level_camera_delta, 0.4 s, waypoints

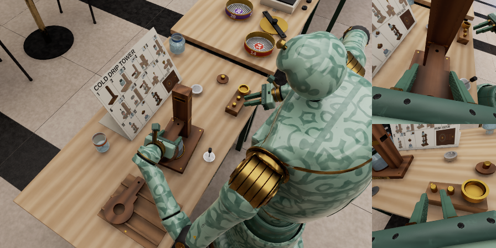R 273 1061 821, -86 50 13, 15 1 99, 25. L -57 995 597, 34 57 75, 91 0 -41, 63. Base. Camera 1144, 0 84 55, 100 0 0

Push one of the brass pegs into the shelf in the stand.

R500500500 L502499504500500500486 B500500500
